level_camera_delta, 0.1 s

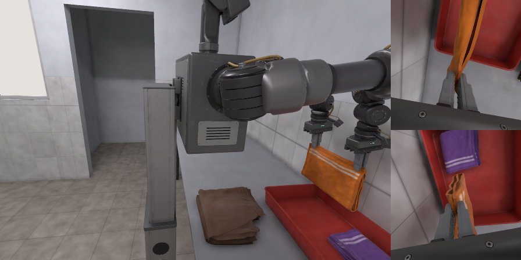R 627 317 620, 13 99 2, -98 14 -17, 7. L 592 316 829, 13 99 3, -98 13 -16, 7. Base. Camera 638, 1 30 95, 100 -4 0

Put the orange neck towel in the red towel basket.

R514510496501501498497 L515509497500500498497 B500500500
